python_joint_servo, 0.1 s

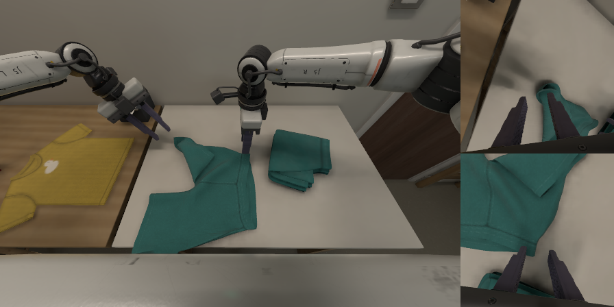R joints 96 17 -103 85 -84 79 -23, 485 -51 866, 0 0 -100, 100 0 0, 41. L joints 95 52 -105 83 -65 68 -125, 527 240 882, 2 -40 -92, 51 -78 35, 39. Torso joints 332. Base. Head 0 54. Camera 143 0 1291, 58 0 -81, 0 -100 0
right.servo_j([1.668, 0.302, -1.804, 1.490, -1.458, 1.374, -0.402])
right.gripper.move(0.041)
left.servo_j([1.667, 0.911, -1.831, 1.455, -1.126, 1.182, -2.174])
left.gripper.move(0.039)
torso.move(0.332)
base.move(0.000, 0.000, 0.000)
head.move(0.001, 0.950)

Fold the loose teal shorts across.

right.servo_j([1.662, 0.307, -1.808, 1.504, -1.465, 1.367, -0.394])
left.servo_j([1.624, 0.941, -1.801, 1.474, -1.117, 1.136, -2.311])
head.move(0.002, 0.949)
